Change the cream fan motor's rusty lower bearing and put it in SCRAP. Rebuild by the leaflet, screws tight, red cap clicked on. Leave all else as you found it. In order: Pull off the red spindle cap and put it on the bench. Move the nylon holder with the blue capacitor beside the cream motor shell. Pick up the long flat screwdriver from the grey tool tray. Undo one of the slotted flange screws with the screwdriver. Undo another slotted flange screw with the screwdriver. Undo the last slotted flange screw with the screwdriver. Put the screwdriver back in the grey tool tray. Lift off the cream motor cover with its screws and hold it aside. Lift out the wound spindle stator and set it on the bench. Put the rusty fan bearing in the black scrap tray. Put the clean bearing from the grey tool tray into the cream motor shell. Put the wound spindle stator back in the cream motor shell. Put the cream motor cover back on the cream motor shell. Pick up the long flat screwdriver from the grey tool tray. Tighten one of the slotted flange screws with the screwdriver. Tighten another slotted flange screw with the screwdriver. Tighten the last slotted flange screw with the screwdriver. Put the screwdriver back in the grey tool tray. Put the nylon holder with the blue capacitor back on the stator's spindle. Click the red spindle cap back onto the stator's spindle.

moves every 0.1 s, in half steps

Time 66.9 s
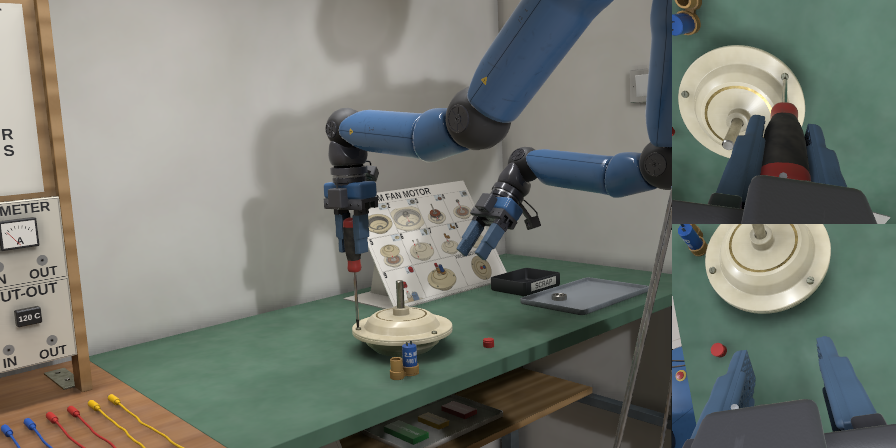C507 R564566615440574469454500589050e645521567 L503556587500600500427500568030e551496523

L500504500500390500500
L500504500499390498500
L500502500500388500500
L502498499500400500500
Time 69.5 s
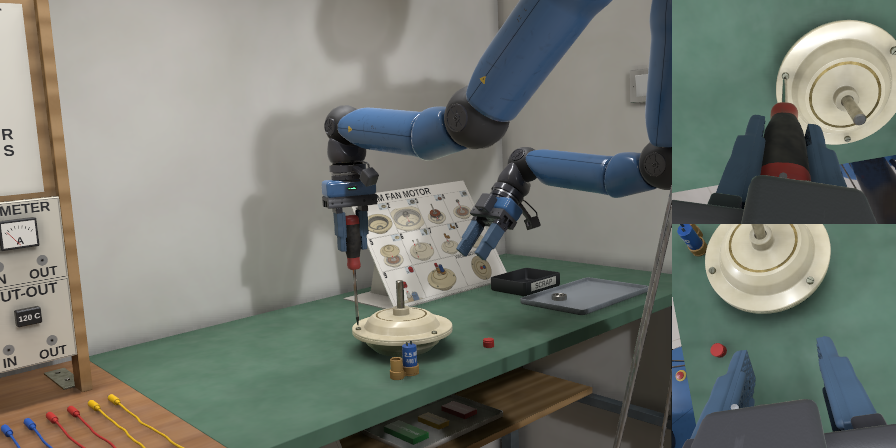C507 R564566615440574469454500589050e645521567 L502555587500600500597500523030e551495523

L502500499500502500500
L502502499
L502506499500488500500
L500510500500468500500
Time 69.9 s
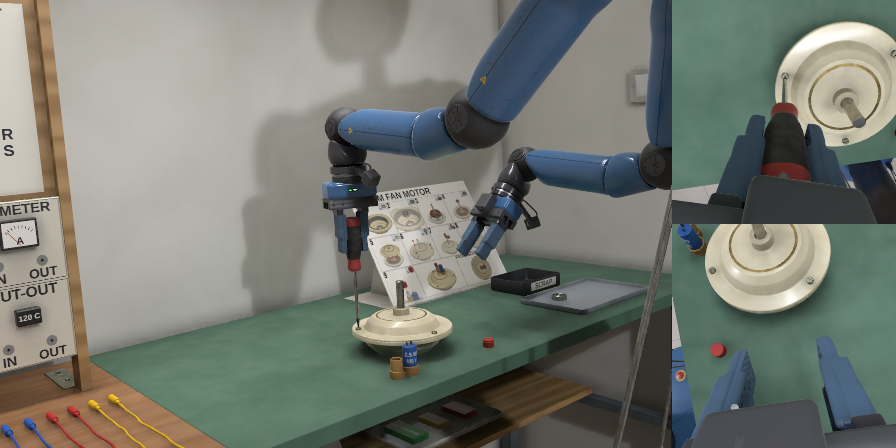C507 R564566615440574469454500589050e645521567 L503555587500600500596500526030e551496523

L500508500500432500500
L500504500500400500500
L502504499500386500500
L500504500500382500500
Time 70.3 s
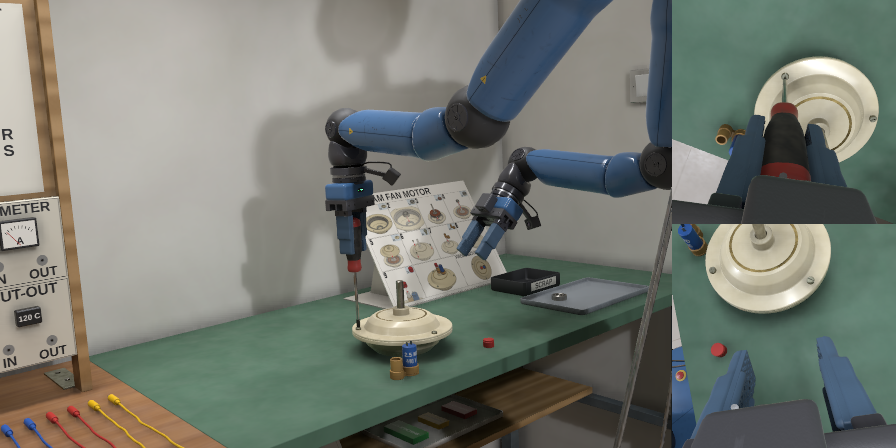C507 R564566615440574469454500589050e645521567 L503556587500600500550500586030e551495523

L500504500500380500500
L501504497500380500500
L501504497500382500500
L502504499500382500500
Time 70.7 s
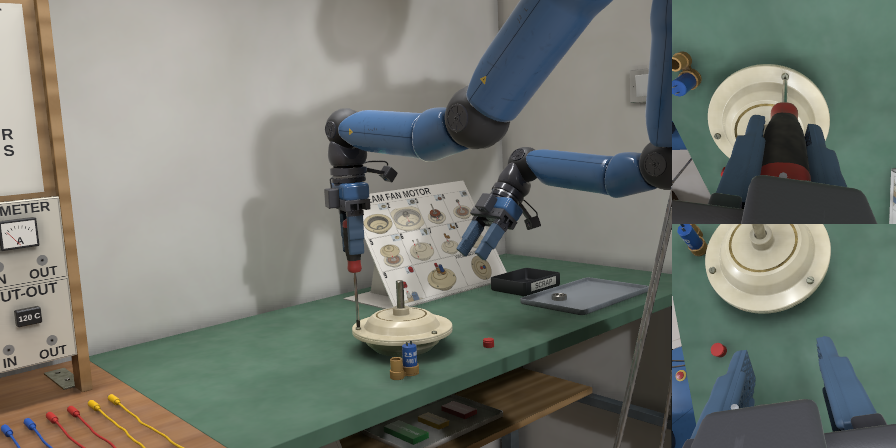C507 R564566615440574469454500589050e645521567 L503556587500600500463500593030e551496523

L502502499500382500500
L502500499500382500500
L500498500500382500500
L500494500500392500500
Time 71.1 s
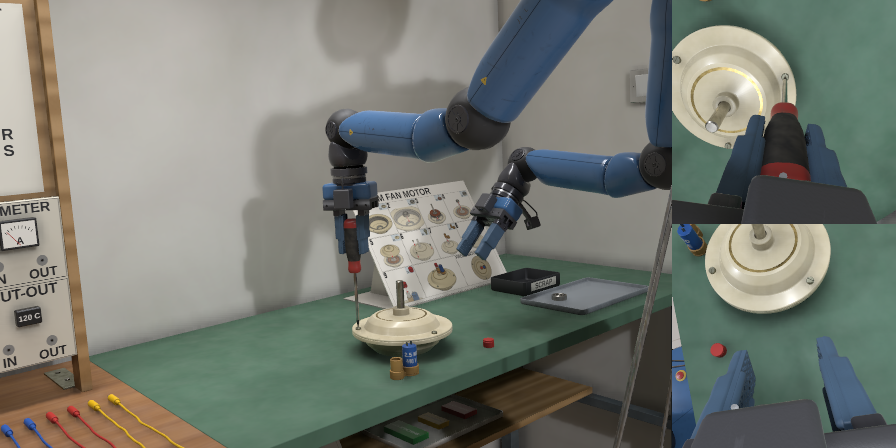C507 R564566615440574469454500589050e645521567 L503556587500600500405500530030e551496523

L500488500500448500500
L500482500500514500500
L500486500500568500500
L502494499500602500500
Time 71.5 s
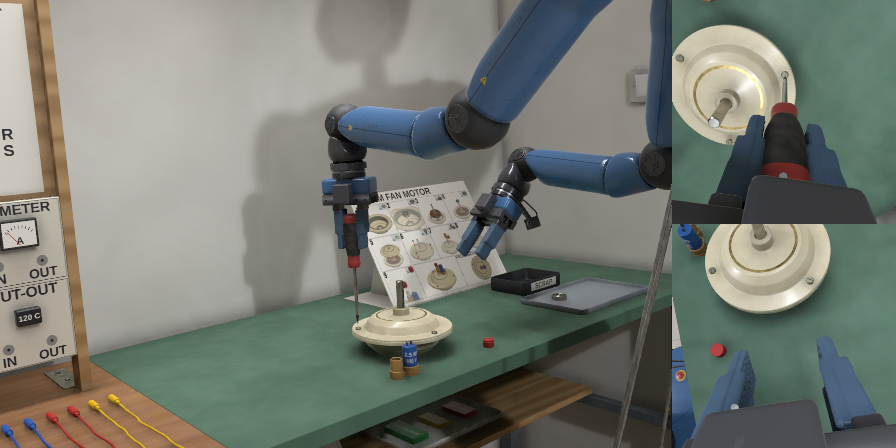C507 R564566615440574469454500589050e645521567 L503554587500600500413500549030e551496523

L500498500500614500500
L499500498500616500500
L499500498500618500500
L500500500500618500500
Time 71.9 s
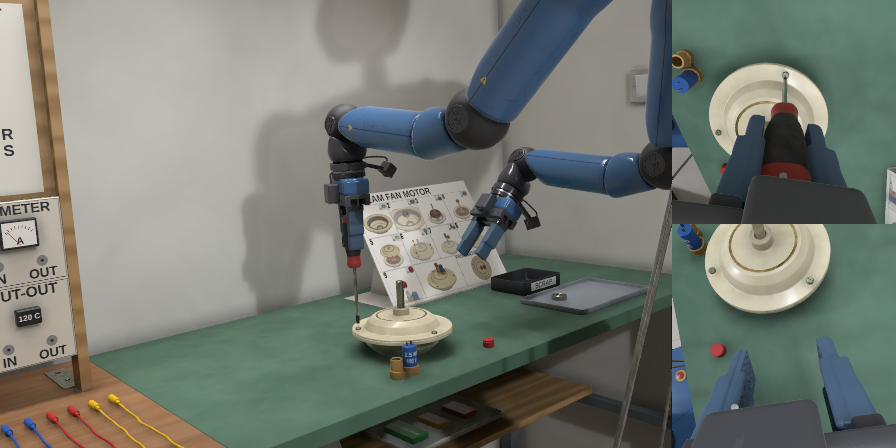C507 R564566615440574469454500589050e645521567 L503554587500600500484500599030e551496523

L500500500500616500500
L500500500500616500500
L500500500500616500500
L500500500500616500500
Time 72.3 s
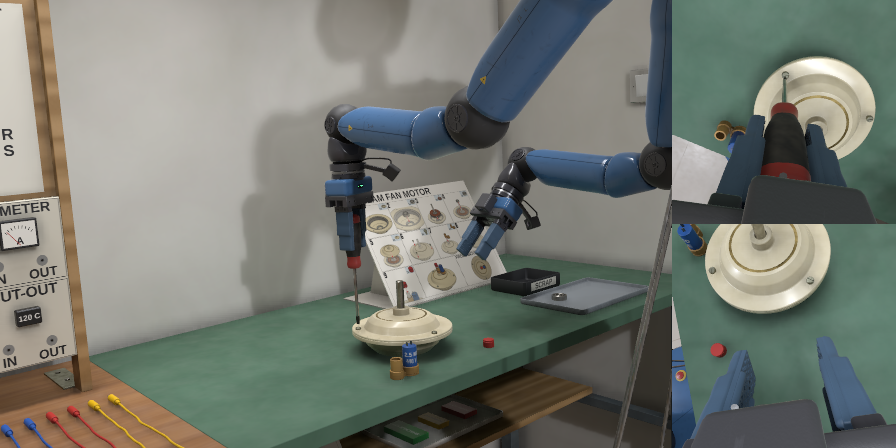C507 R564566615440574469454500589050e645521567 L503554587500600500557500582030e551496523

L500502500500618500500
L500502500500618500500
L500500500500618500500
L501500502500608500500
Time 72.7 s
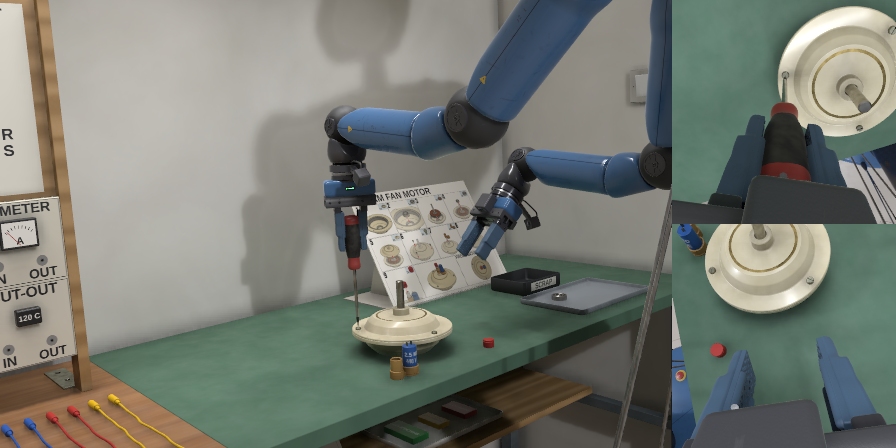C507 R564566615440574469454500589050e645521567 L503555587500600500600500507030e551495523

L501500502500566500500
L500498500500524500500
hold
hold
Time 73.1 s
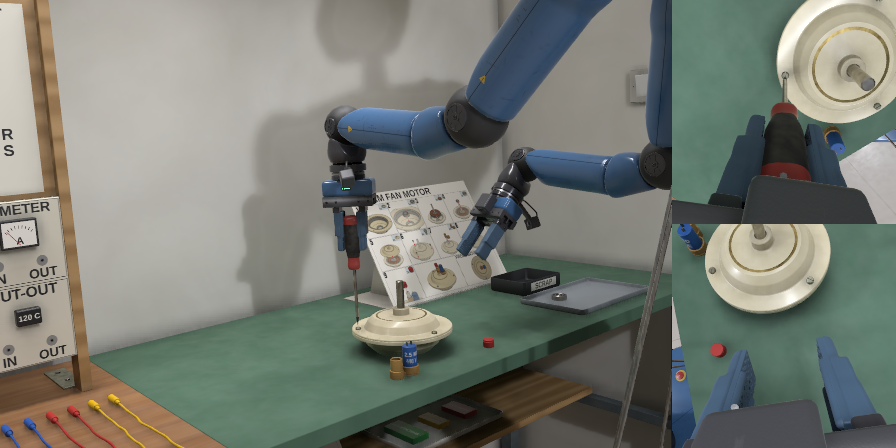C507 R564566615440574469454500589050e645521567 L503555587500600500597500477030e551495523

L500506500500486500500
L502512499500466500500
L502508499500430500500
L500502500500400500500
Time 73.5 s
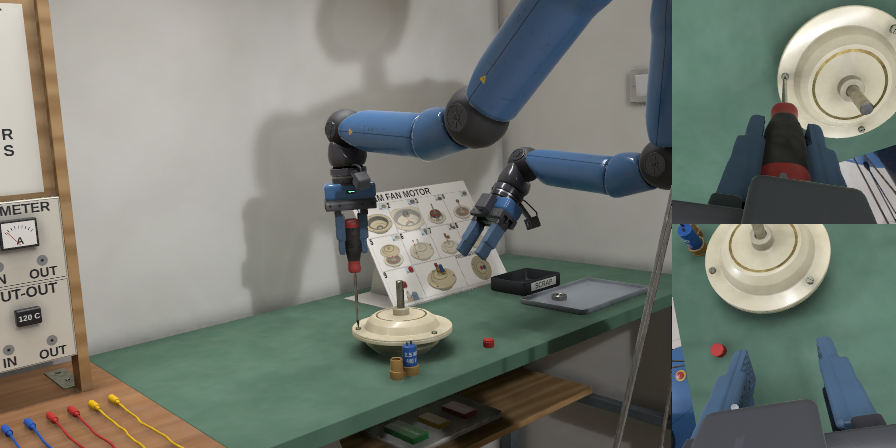C507 R564566615440574469454500589050e645521567 L503556587500600500599500515030e551495523

L499500498500386500500
L499500498500382500500
L500500500500382500500
L500500500501382502500
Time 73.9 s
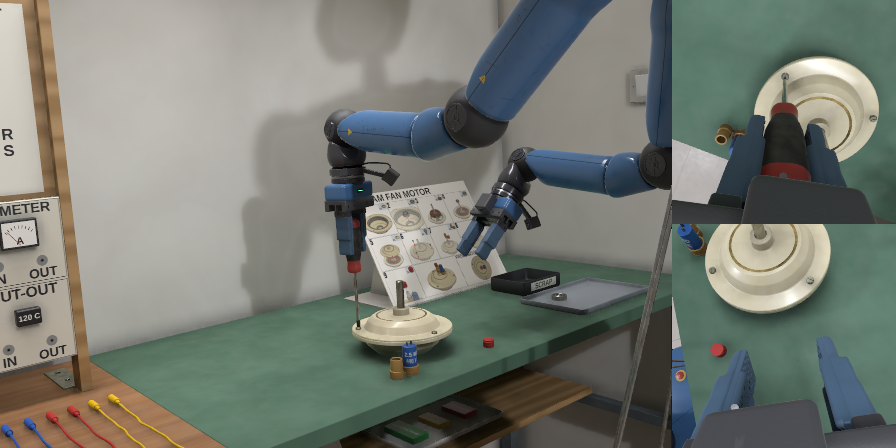C507 R564566615440574469454500589050e645521567 L503556587501600500560500580030e551495523

L502500499501382502500
L500500500500382500500
L500500500500382500500
L500500500500382500500
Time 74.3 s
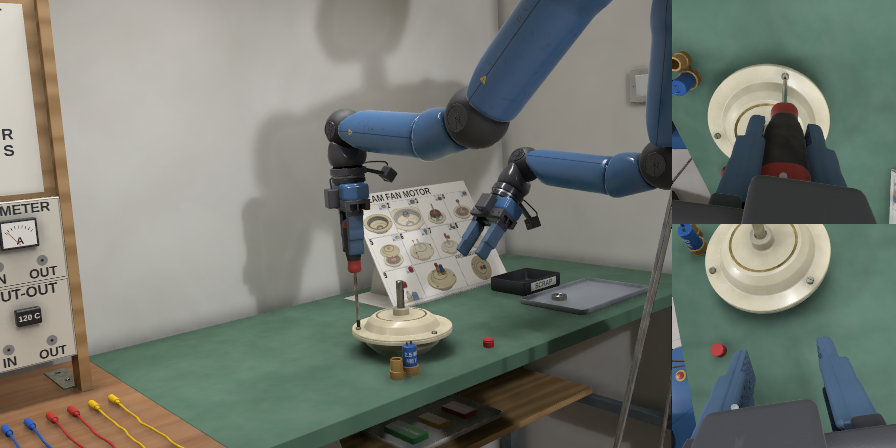C507 R564566615440574469454500589050e645521567 L503556587501600500464500593030e551495523

L500500500498382501500
L500500500498382501500
L502500499499382503500
L502500499501382502500
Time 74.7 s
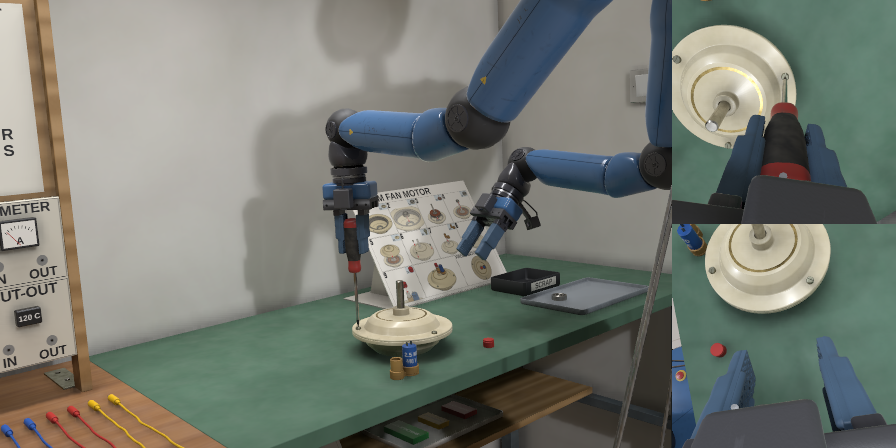C507 R564566615440574469454500589050e645521567 L503556587500600500405500530030e551496523

L499498498500382500500
L500494500500394500500
L500488500498450501500
L500482500498514501500
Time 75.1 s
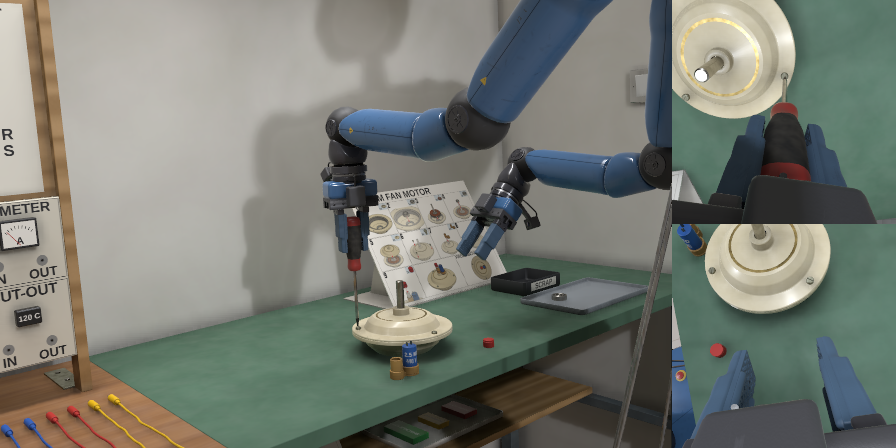C507 R564566615440574469454500589050e645521567 L503555587500600500403500474030e551496523

L500486500500568500500
L502496499500602500500
L501498497500614500500
L499500498499616498500
